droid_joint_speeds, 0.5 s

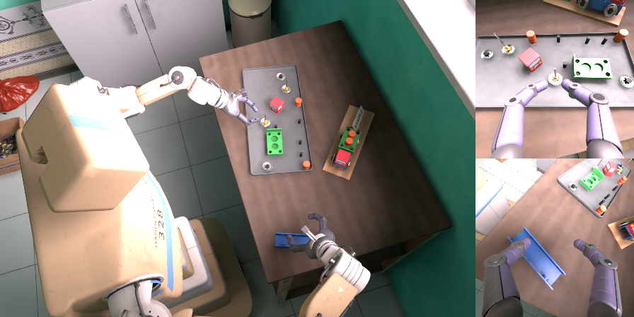R joints 72 31 -86 63 -57 28 100, 452 -132 84, -6 70 -71, 92 31 22, 71, tips 0 -48 146, 0 40 147. L joints 11 29 -3 106 -56 -49 147, 482 290 72, 66 -20 -72, -29 -96 0, 22, tips 0 19 146, 0 -19 146. Torso joints 538. Base. Camera 222 -399 1257, 11 42 -90, 93 -37 -6

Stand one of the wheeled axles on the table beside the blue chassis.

[0.51, -0.68, -1.05, -0.51, -0.21, 0.35, -0.60, 0.74, 0.000, 0.032, 0.000, 0.000, -0.035, 0.000, -0.01, 0.00, 0.00, 0.00, 0.00, 0.00, 0.00, 0.82, 0.000, 0.000, 0.000, 0.000, 0.000, 0.000, 0.001, 0.000, 0.000, 0.000]
